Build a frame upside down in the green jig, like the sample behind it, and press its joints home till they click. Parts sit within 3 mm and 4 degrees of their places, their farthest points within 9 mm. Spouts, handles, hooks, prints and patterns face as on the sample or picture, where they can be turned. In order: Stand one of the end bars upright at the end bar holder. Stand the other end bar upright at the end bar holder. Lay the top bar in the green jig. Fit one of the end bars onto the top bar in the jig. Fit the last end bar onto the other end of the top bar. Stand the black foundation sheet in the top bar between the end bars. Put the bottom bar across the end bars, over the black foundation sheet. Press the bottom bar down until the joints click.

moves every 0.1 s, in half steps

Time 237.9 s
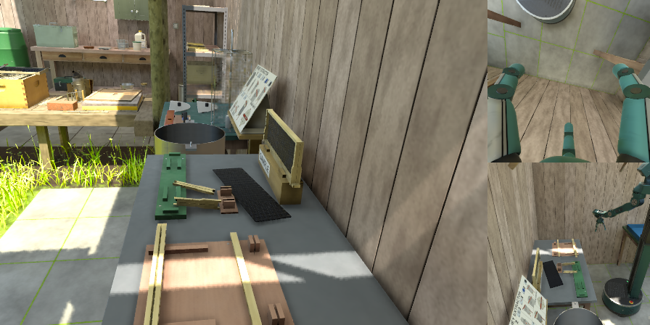C523 R380603321500600500599500488148t500416653i573542653m427542653e353532366

hold
B502500503
B508500511
B516500522
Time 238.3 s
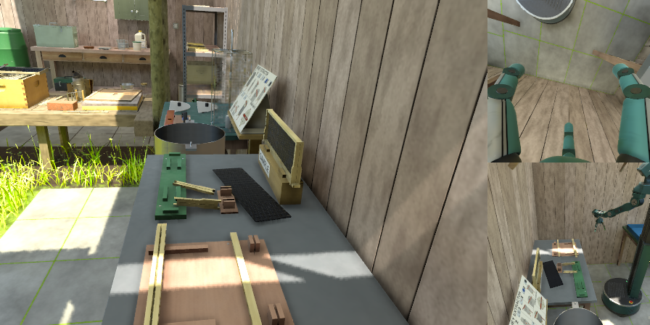C523 R381603321500600500599500489148t500416653i573542653m427542653e355532366

R506502502 B525501533
B533501543
B540502552
B545502560
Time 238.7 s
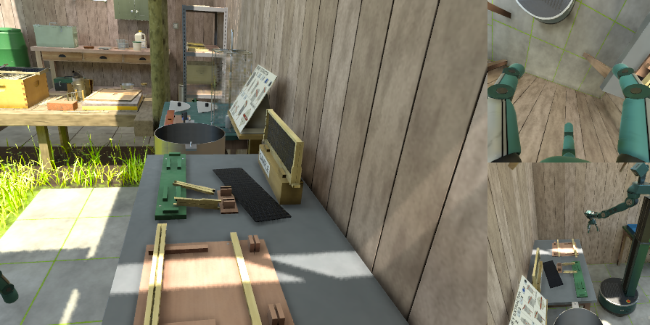C523 R411603336500600500600500504148t500416653i573542653m427542653e375532375

R504500503 B550503566
B554504571
B558504577
B559504578
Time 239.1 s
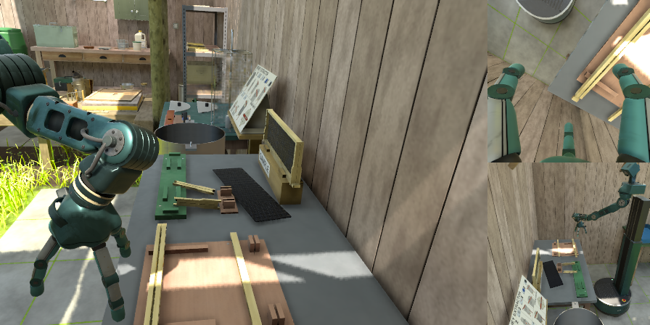C523 R450603365500600500597500526148t500416653i573542653m427542653e405531394

B560505578
B560505579
R498498504 B558504575
B555504571
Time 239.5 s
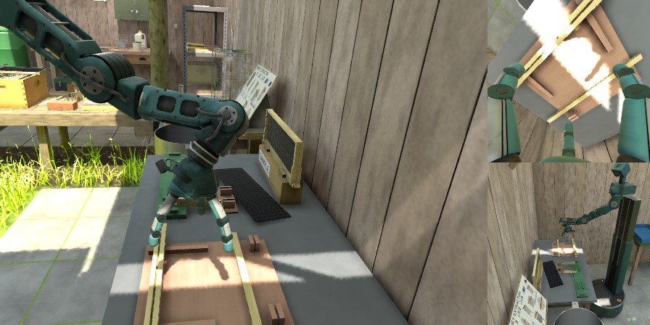C523 R485604405500600500588500548148t500416653i573542653m427542653e434531423

B552504568
B547503562
B542503553
R497498497 B535502545
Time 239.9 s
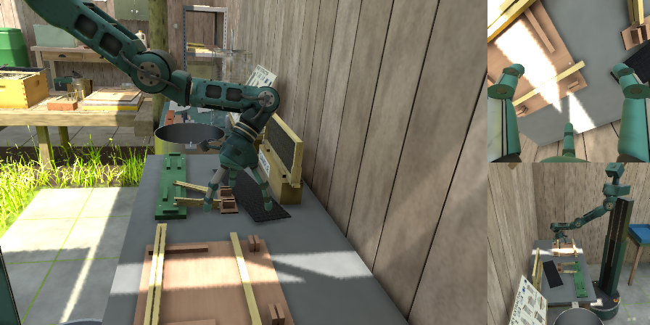C523 R504604442500600500578500563148t500416653i573542653m427542653e451531451

B527502535
B520501524
R495498494 B512501514
R496498493
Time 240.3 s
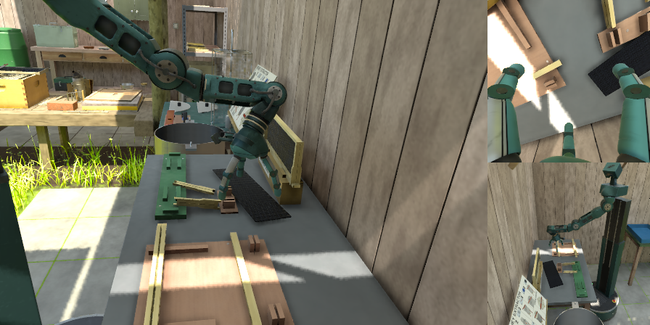C523 R509604455500600500574500568148t500416653i573542653m427542653e457532464

hold
hold
hold
hold
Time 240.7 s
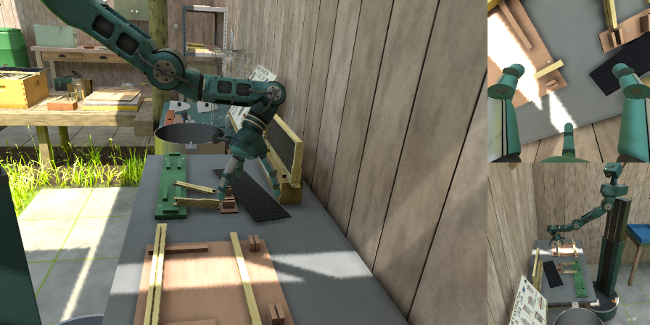C523 R508603454500600500574500568148t500416653i573542653m427542653e457532463

hold
hold
hold
hold
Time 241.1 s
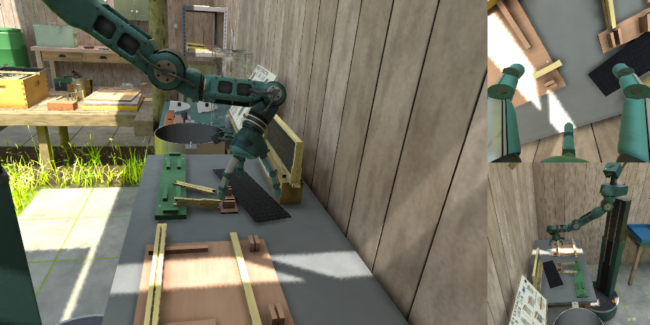C523 R508603454500600500573500568148t500416653i573542653m427542653e457532464

R500500500t500504500i497498500m503498500
Rt500509500i492495500m508495500
Rt500512500i490494500m510494500
Rt500510500i491495500m509495500
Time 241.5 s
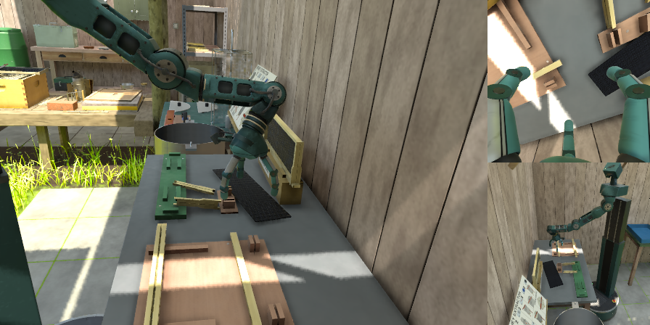C523 R509603455500600500573500568130t500427653i564537653m436537653e457531464

Rt500507500i491495500m509495500
Rt500505500i491495500m509495500
Rt500505500i491495500m509495500
Rt500506500i491495500m509495500
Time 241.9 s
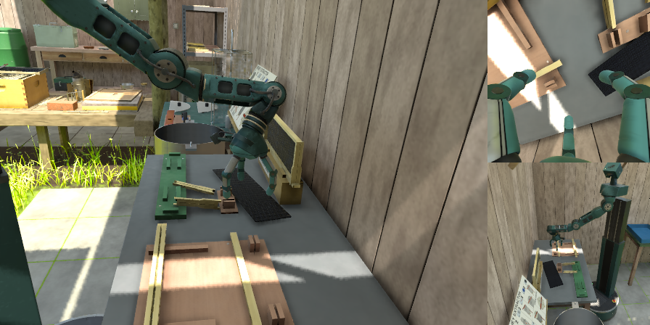C523 R509603454500600500573500568109t500434653i553531653m447531653e457531464

Rt500507500i490494500m510495500
Rt500508500i490494500m510494500
Rt500508500i490494500m510494500
Rt500508500i490494500m510494500
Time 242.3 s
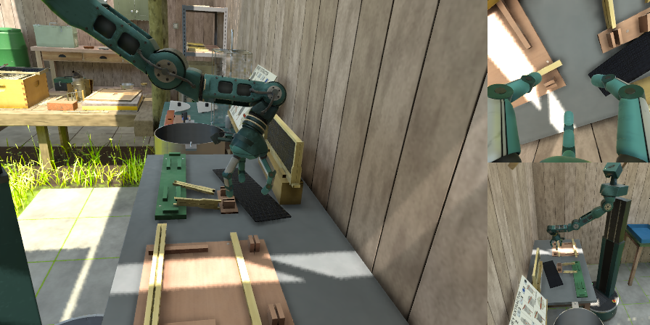C523 R509603454500600500573500568085t500444653i542524653m458524653e457531464

Rt500508500i490494500m510494500
Rt500508500i495497500m505497500
Rt500511500i495497500m505497500
Rt500512500m504498500
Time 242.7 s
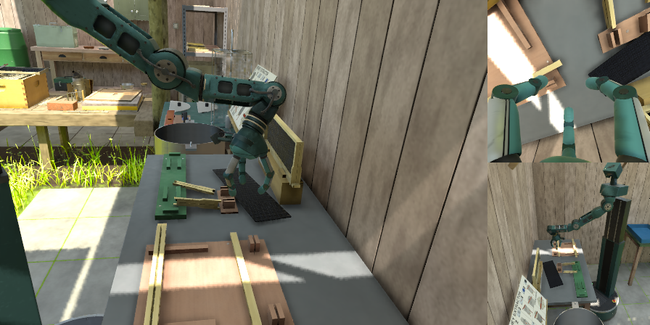C523 R509603454500600500573500568065t500455653i534520653m466520653e457531464

Rt500501499i497498499m503498499
Rt500509498i486492496m514492496
Rt500504500i499499500m501500500
R500502503502496499500t500509499i492495498m509495498
